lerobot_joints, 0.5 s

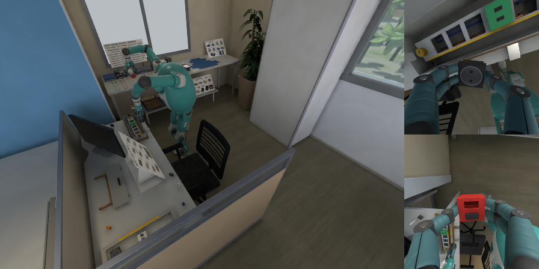R joints 99 117 -70 127 -64 97 29, 278 -403 1110, 0 -1 -100, -100 -9 0, 42, tips 0 -30 145, 12 29 146, -12 29 146. L joints 114 39 -116 108 -86 57 -30, 413 90 866, 7 12 -99, -44 -88 -14, 42, tips 0 29 145, 12 -29 146, -12 -29 147. Torso joints 478. Base. Camera 643 1539 1815, -40 -63 -66, -83 56 -3
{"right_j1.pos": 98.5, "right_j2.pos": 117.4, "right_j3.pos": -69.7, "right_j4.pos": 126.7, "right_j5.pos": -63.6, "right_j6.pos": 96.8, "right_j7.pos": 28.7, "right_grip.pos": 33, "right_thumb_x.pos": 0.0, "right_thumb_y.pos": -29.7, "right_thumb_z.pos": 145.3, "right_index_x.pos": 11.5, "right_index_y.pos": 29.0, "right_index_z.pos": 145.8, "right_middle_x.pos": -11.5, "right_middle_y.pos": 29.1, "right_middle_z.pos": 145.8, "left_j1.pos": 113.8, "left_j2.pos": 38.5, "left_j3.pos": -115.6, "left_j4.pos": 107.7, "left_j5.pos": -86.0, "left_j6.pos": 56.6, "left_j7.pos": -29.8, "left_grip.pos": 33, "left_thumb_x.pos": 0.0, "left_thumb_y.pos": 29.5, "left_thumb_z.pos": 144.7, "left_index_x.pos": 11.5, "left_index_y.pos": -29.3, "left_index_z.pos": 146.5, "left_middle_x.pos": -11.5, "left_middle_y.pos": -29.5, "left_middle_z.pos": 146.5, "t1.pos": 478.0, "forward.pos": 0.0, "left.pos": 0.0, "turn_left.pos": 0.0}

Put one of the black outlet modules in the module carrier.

{"right_j1.pos": 98.5, "right_j2.pos": 117.4, "right_j3.pos": -69.8, "right_j4.pos": 126.7, "right_j5.pos": -63.6, "right_j6.pos": 96.8, "right_j7.pos": 28.7, "right_grip.pos": 21, "right_thumb_x.pos": 0.0, "right_thumb_y.pos": -0.7, "right_thumb_z.pos": 135.4, "right_index_x.pos": 11.5, "right_index_y.pos": 6.1, "right_index_z.pos": 138.4, "right_middle_x.pos": -11.5, "right_middle_y.pos": 6.2, "right_middle_z.pos": 138.5, "left_j1.pos": 112.7, "left_j2.pos": 42.4, "left_j3.pos": -116.2, "left_j4.pos": 107.0, "left_j5.pos": -90.8, "left_j6.pos": 52.4, "left_j7.pos": -69.9, "left_grip.pos": 21, "left_thumb_x.pos": 0.0, "left_thumb_y.pos": 0.8, "left_thumb_z.pos": 133.0, "left_index_x.pos": 11.5, "left_index_y.pos": -6.1, "left_index_z.pos": 139.4, "left_middle_x.pos": -11.5, "left_middle_y.pos": -6.2, "left_middle_z.pos": 139.6, "t1.pos": 478.2, "forward.pos": -0.2, "left.pos": 0.2, "turn_left.pos": 0.0}
